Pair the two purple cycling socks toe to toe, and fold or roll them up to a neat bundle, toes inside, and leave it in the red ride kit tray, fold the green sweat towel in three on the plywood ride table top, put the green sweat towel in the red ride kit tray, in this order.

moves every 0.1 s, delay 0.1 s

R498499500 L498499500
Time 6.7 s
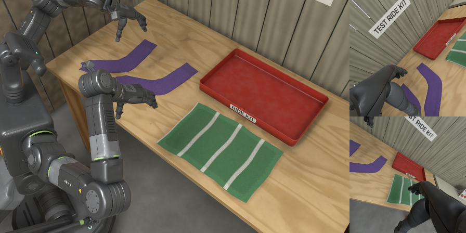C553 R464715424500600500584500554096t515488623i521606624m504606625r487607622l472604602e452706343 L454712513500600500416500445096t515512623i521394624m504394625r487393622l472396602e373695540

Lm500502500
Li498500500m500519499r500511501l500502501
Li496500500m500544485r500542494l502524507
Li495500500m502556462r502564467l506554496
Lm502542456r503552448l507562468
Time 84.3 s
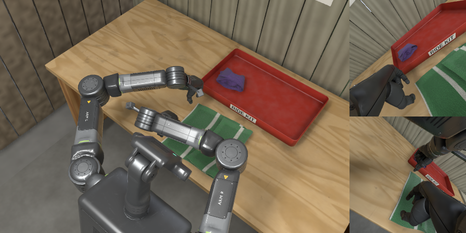C553 R486773442501600499564500577018t515524624i515570625m506544574r490540566l479539560e537721381 L518773482500600500435500424018t515476624i515431625m506457574r490460566l478461560e423734456

hold
L500498499
hold
hold
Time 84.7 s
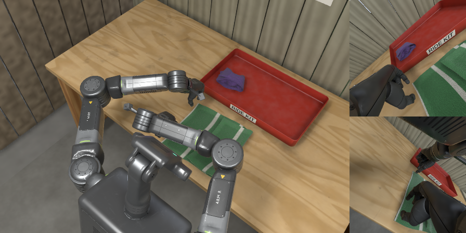C553 R485775442500600500564500577018t515524624i515570625m506544574r490540566l479539560e536722381 L518775482500600500435500424018t515476624i515431625m506457574r490460566l478461560e423734456

hold
hold
R501499498 L501498498
R502499497 L502498497
hold
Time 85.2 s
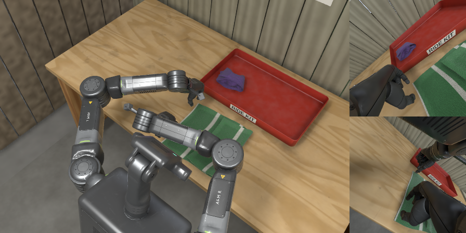C553 R486775442500600500564500577018t515524624i515570625m506544574r490540566l479539560e537722381 L518775481500600500435500424018t515476624i515431625m506457574r490460566l478461560e424734456

hold
hold
R503507496501503500500 L501507497500497500500
R506516493501506500500 L503516495500494500500
R507522493500507501500 L504523494500495500500
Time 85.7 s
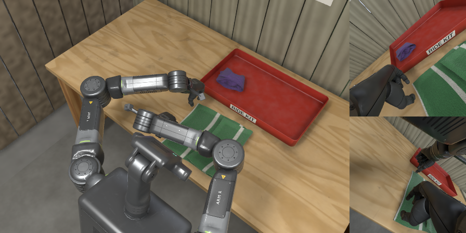C553 R486777441500600500566500575018t515524624i515570625m506544574r490540566l479539560e538723381 L519777481500600500437500422018t515476624i515431625m506457574r490460566l478461560e425735457

R505521495500505501500 L503522496500497500500
R502518497e501518502 L501518498500498500500
R500514497e501519502 L500514498
R500508498 L500508498
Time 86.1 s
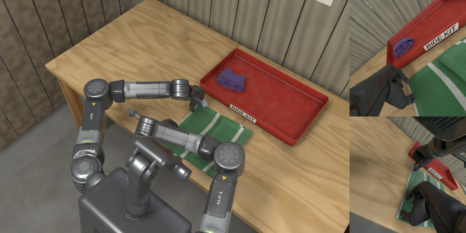C553 R488785440500600500570500571018t515524624i515570625m506544574r490540566l479539560e539730381 L520785480500600500441500419018t515476624i515431625m506457574r490460566l478461560e426739457

Ri500499500
Rt501504500i501494499m500500499r500500499l500500499
Rt501509499i501490498m500500497r500500497l500500497
Ri501490498l501500497
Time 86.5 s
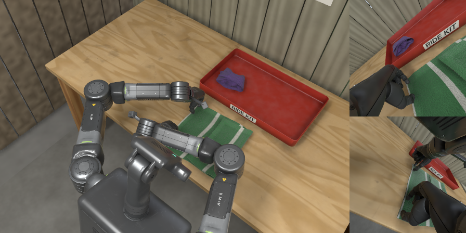C553 R488786440500600501570500571017t515525624i515569625m506544574r490540565l479539559e539731381 L520786480501600500441500419017t515476624i515431625m506457574r490460566l478461560e426739457

Rm500500497r500500497
Rt500503499i500496499m500500497r500500497l501501498
Rt500501500i500499500m500500497l500500498
Rt500499500m500500497r500501498l500500498
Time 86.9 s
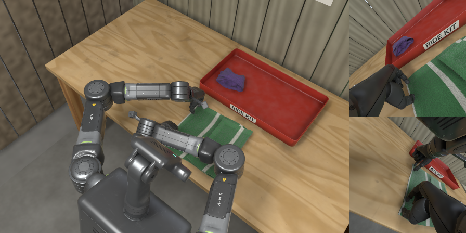C553 R488786440499600501570500572007t515531623i516563624m507544569r490540561l479540555e539731381 L520786480501600500441500419017t515476624i515431625m506457574r490460566l478461560e426739457

R501502499t501506499i501493499l500501499 L499503498t500495500i500505500
R502502500t502516495i503483495m500500498r500501499l500501499 L498503497
R502502501t503523492i504477491m500500497r500501498l500501498 L497503496
R501502501t502520492i503478491 L497503496t501494500i501506500
R501501501t502517493m500501497r500501498l500501498 L497503496i501506500
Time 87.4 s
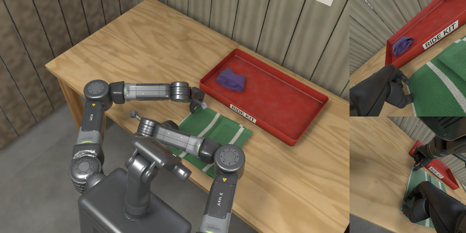C553 R489786441500600501570500571000t516540621i518557623m507544566r490541560l479541554e539731381 L520786479501600500441500419014t514474625i515434626m506457574r490460566l478461560e425739457

R501501501r499501498l500501498 L497503496t501495500i501506500
R501501501i495485493m500501498 L497503496t501494500i501507500
R501501501r499501498 L497503496t501494500i501507500
R502501501t503517493i497482492r500501499 L497503496t501494500i501507500
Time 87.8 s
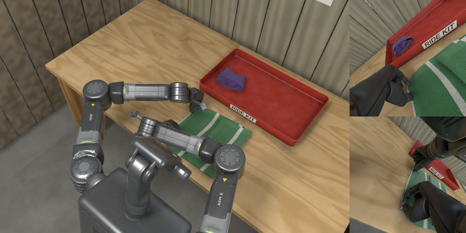C553 R490787442500600501570500571000t513542620i519554623m507545563r490542557l478542551e539731381 L519786478501600500441500419006t515469625i516440626m506457574r490460566l478461560e424739457

R502501501t507518493i504480491 L497504496t500493499i500508499
R502501501 L497504496t500493500i501508499
R502501502t506520492i503480490 L497504496t500493499i500503499
L497504497t500493499
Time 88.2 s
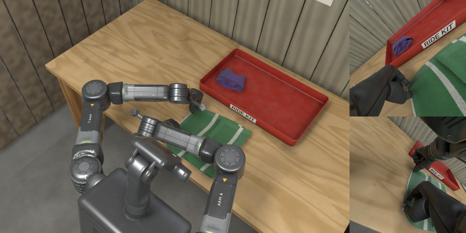C553 R490786442500600501570500572000t511541621i517553623m507545563r490543556l478542551e539731381 L518786477501600500441501419000t514464625i516445626m506457574r490460566l478461560e423739456

Lt501491497i501509497
Ri504479490 L498504498t502482493i504521492m500500497r500500497l501500498
Lt504473488i506531486
R502497499t507520492 L499499498t504470486i506532484m500500497r500500497l501500497
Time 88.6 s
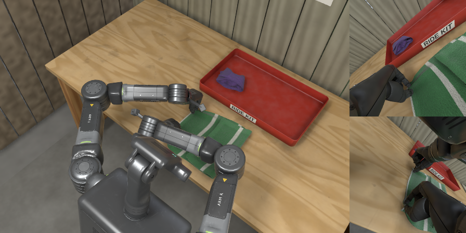C553 R490786443499600501570500572000t511541621i517553623m507545563r490543556l478542551e539731381 L518786477501600500441501419000t515462625i516446626m506457573r490460565l479461559e423739456

R502489499 L500492498m500500497r500500497l501500497e501493500
R504480497t507521491i504478489 L503482496m500500497r500500497
R506471493t507521491 L506471494m500500497r500500497l500500498
R507469490 L508468493m500500497r500500497l500500498
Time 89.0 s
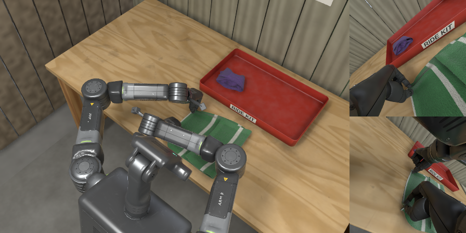C553 R491782443500600500570500572000t511541622i517553624m507545563r490543556l478542551e541728380 L518782476500600500441500419000t515462625i517447626m506457569r490460561l479461555e425736457

R508473491t507522491 L509472494m500500497l500500498
R505482494 L507483495m500500497r500499497l500499498
R503492497i503477488 L503491497m500500497l500499498
Lm500499498r500499498
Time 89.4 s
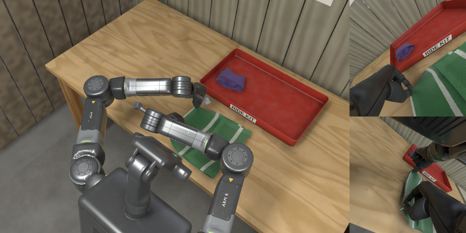C553 R494773440499600501570500572000t512542622i518554624m507545563r490543556l478542551e544724379 L521773474500600500441500419000t515462625i517447626m506457565r490459558l479460553e427733456

R500499499t506522490 L500499499m500499498r500499498l500499499
Lm500499499l500499499
Lm500499499r500499499
Lr500498499
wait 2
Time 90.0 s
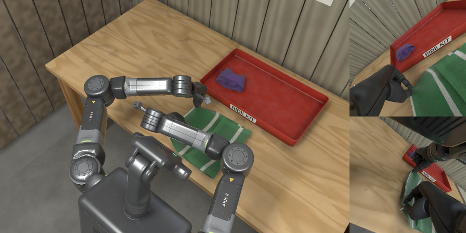C553 R494773440500600500570500572000t512542622i518554624m507545563r490543556l478542551e544724379 L521773474500600500441500419000t515462625i517447626m506455563r490457556l478459551e427733456

R507494493502499503500e512489493 L509494493503500503500
R516489486505499506500e528484484 L518489486505501506500
R528484478508498510500e547487473 L530482478508501511500
R534482473510497513500 L536479473510501514500
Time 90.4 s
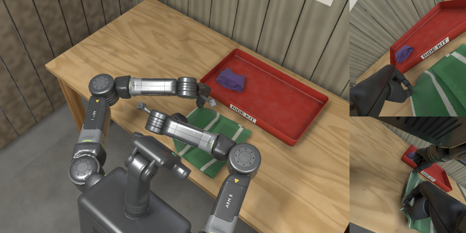C553 R499769436493600506569501573000t512542622i518554624m507545563r490543556l478542551e553720373 L527769471493600505440500420000t515462625i517447626m506455563r490457556l478459551e437729456

R537485471511497515500 L540482471511501515500e564476483
R537489471512497515500 L539487471512501515500
R535496471512497515500e555531448 L537495472512500516500
R534502472512497515500 L536502472512500516500
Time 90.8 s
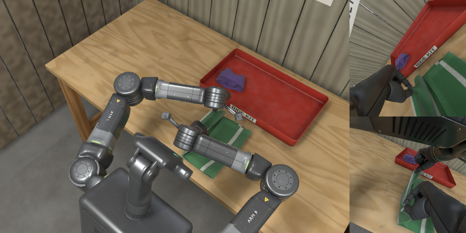C553 R511765427475595519566502575000t512542622i518553624m507545563r490543556l478542551e571723360 L540764462475595519440500420000t515462625i517447626m506455563r490457556l478459551e456722450

R533509473512497515500 L536508473511501516500
R533513474512497515500 L535513474511501515500
R529517476511498514500 L532518477511501514500e553516459
R526520479510499512500 L528521479510501512500e546522460
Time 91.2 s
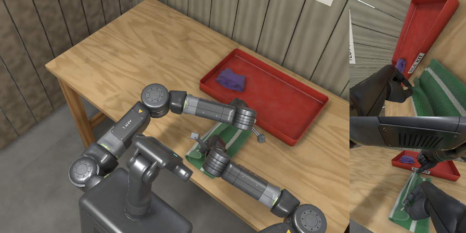C553 R525769416454582534562502578000t511542622i518553624m507545563r490543556l478542551e592742330 L555769451454582534439498420000t515462625i517448626m506455563r490457556l478459551e485723432

R519522483508499510500 L521523484508501510500e535528466
R515521487506500508500 L516521488506500507500e527527470
R511520490504500506500 L512521491504500505500e520524475
R509518492503500504500 L510519492503501504500e517521478
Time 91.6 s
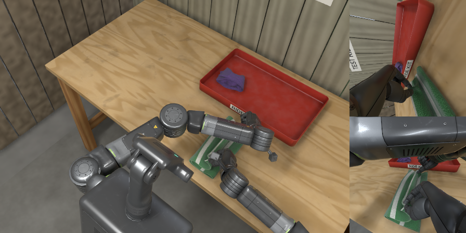C553 R532777411445572541561502579000t511542622i518553624m507545563r490543556l478542551e594751312 L562777446444573540440498420000t515462625i517448626m506455563r490457556l478459551e496733420

R505511494 L506512495502501502500
R501503497501500501500i503477488
hold
hold
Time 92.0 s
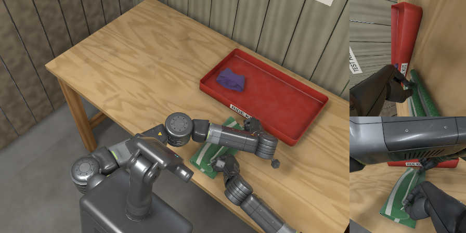C553 R534780409443570542561502579000t511542622i518553624m507545563r490543556l478542551e594754308 L564780444443571542439498421000t515462625i517448626m506455563r490457556l478459551e498736417

hold
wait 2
L500498500
R499499498t506513494i502485493m500500502r500500501l500499501 L501498500500500500500t502479491i503520491m500501502r499501502l500500501
R500498498t504492501i499506500m500499505r500499504l501499504 L501498500t501501498i500496499m500501507r500503503l500501503
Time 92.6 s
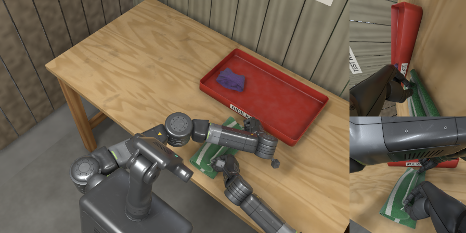C553 R534780409443570542561502579000t511542622i518553624m507545563r490543556l478542551e594754308 L564780444443571542439498421000t515463625i517448626m506455563r490457556l478459551e499736416

R500498497t504474502i498524501m500499509r500498508l500499505 L501498500t500522500i499480500m500501507r500502508l501502507
R500498497t504470502i497529501m500500507r500498507l501498507 L501498500t500526500i498475500m500500506r500502508l501501504
R500496497t502475501i498524501 L501496499t500525500i498473499m500500506
R503488496498500497500t500489500i499510500m500500504r500499503 L504488496498500497500t500511499i499486499m500501504r500500502l500500502
